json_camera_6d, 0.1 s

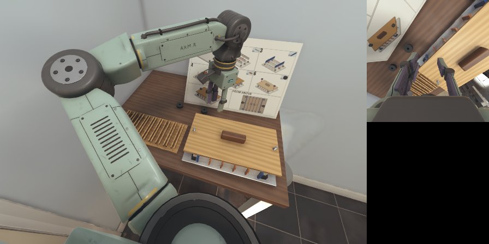R 122 -73 563, 1 65 76, 44 68 -58, 45. Base. Head 14 50. Camera 1343, 0 -65 -76
{"arm": {"position": [0.122, -0.073, 0.563], "rotation": [0.897, -0.340, 0.282, 0.442, 0.680, -0.585], "gripper": 0.045}, "base": [0.000, 0.000, 0.000], "head": [0.239, 0.865]}

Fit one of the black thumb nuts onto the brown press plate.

{"arm": {"position": [0.112, -0.094, 0.581], "rotation": [0.812, -0.448, 0.374, 0.584, 0.616, -0.530], "gripper": 0.045}, "base": [0.000, 0.000, 0.000], "head": [0.239, 0.865]}
